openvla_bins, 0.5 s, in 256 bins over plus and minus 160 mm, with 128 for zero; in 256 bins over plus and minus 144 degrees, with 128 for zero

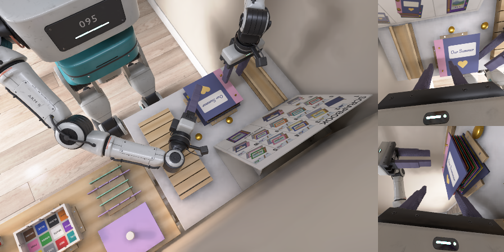R 19 -106 849, 26 -83 50, -25 44 86, 94. L 156 -183 847, -4 33 94, -85 49 -21, 50. Base. Camera 859, 4 -33 -94

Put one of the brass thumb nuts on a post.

117 133 122 128 128 128 178 116 148 120 128 125 119 100 128 128 128
